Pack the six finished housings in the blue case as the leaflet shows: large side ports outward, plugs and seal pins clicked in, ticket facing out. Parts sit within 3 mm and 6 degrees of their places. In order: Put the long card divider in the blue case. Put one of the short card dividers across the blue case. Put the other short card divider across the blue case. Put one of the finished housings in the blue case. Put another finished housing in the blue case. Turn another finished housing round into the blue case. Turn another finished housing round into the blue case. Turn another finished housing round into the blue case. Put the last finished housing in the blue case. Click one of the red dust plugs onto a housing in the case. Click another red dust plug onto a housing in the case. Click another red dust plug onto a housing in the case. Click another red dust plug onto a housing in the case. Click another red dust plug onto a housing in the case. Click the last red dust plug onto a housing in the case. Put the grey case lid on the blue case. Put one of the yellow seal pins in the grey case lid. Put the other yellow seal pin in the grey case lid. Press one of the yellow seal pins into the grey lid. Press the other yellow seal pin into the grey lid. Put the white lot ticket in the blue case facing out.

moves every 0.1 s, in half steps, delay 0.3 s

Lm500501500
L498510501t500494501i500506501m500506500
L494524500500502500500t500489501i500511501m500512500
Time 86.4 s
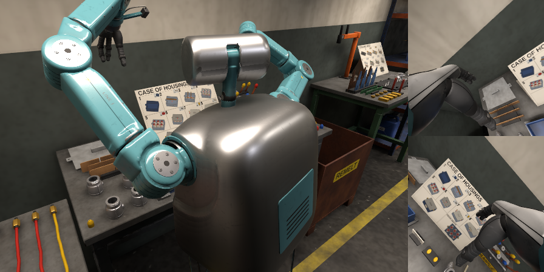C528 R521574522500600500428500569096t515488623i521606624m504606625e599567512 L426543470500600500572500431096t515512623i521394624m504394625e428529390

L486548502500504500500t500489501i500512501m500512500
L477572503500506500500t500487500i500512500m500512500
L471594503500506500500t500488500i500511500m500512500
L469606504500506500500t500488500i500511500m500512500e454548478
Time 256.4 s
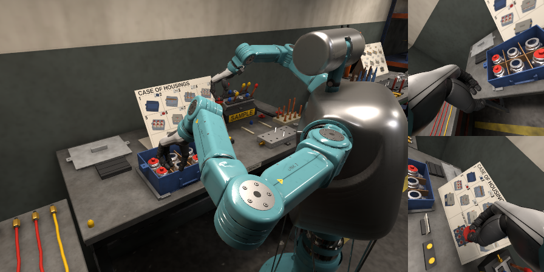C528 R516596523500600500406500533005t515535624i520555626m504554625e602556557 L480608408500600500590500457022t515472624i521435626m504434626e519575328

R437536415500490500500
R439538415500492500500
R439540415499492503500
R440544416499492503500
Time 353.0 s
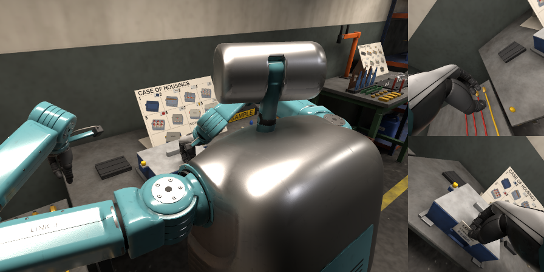C528 R488624438497600506441494580000t516540624i521553625m504552625e551567470 L409603390501600500572499431026t515474624i521433625m504433625e417575303

R500502500503496501500
hold
hold
R500500500501500502500
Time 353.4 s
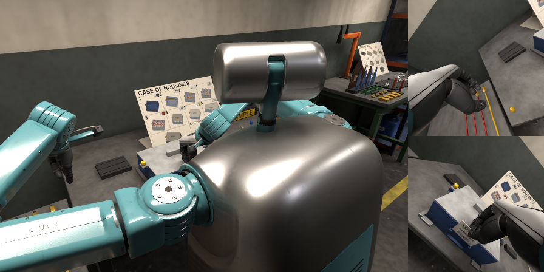C528 R488624438495600508437490577000t516540624i521553625m504552625e553567471 L409603390501600500572499431026t515474624i521433625m504433625e417575303

R500502500503500503500
hold
R500504500
R500506500
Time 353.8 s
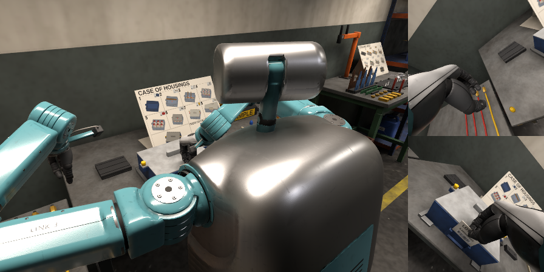C528 R488624438494599509437489577000t516540624i521553625m504552625e552567471 L409603390501600500572499431026t515474624i521433625m504433625e417575303

R500508500
hold
hold
R500500500t501509497i499495498m500496498
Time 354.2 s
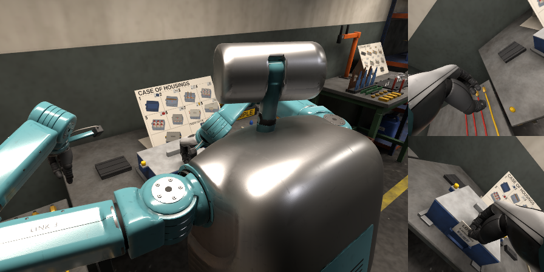C528 R488625438494599510437488577000t516540624i521553625m504552625e552568470 L409603390501600500572499431026t515474624i521433625m504433625e417575303

Rt500503499i500498499m500499499
R500498500t500499500i500501500m500501500
Rt500499500i500501500
Rt500498500i500502500m500502500
R500496500t500498500i500502500m500502500
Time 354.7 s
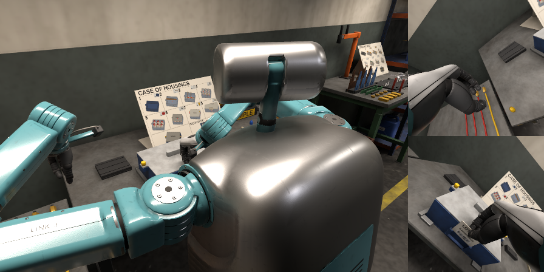C528 R488625438494599510437488577000t516540624i521553625m504552625e552568470 L409603390501600500572499431026t515474624i521433625m504433625e417575303

R500484500t500494500i500505500m500507500
R502470504t500497500i500503500m500505500e508476499
R509452518t500492500i500508500m500509500
R521438535498502501500t500488500i500512500m500512500
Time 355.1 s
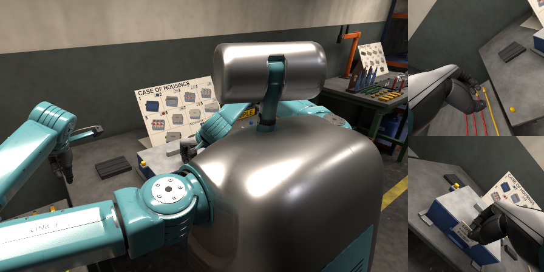C528 R488625438494599510437488577003t516537624i521556625m504555625e552567470 L409603390501600500572499431026t515474624i521433625m504433625e417575303

R538444560497502499500t500483500i500516500m500516500
R550456581497502497500t500484500i500516500m500516500
R560464590495504498500e617496522
R567470589495504498500e619498512
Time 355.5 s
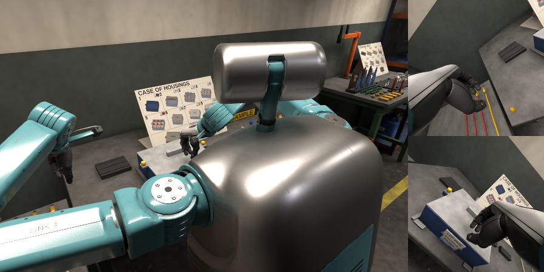C528 R490616442493599509438488577018t516530624i521563625m504563625e558562472 L408603390501600500572499431026t515474624i521433625m504433625e417575303

R571474585497504497500e616506504
R576476581497504497500e615510496
R579480578497502497500e611512487
R585480576497502497500
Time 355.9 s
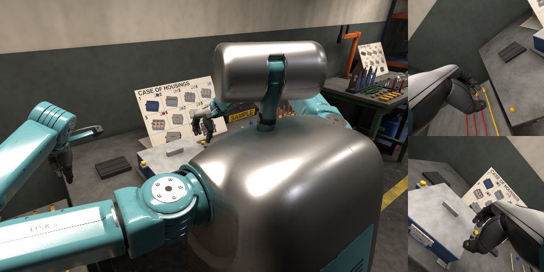C528 R504607462495600506439492579049t516515624i521579625m504579625e588561477 L409603390501600500572499431026t515474624i521433625m504433625e417575303

R590480571494504496500
R590482567
R586486558497504497500
R580488547497504497500
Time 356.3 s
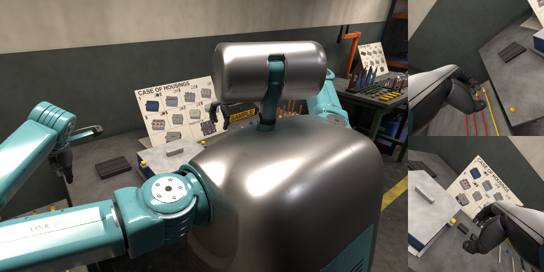C528 R521602478497600503441496580050t516514624i521579625m504579625e611565473 L409603390501600500572499431026t515474624i521433625m504433625e417575303

R561492533
R539496521499502498500
R519498510
hold
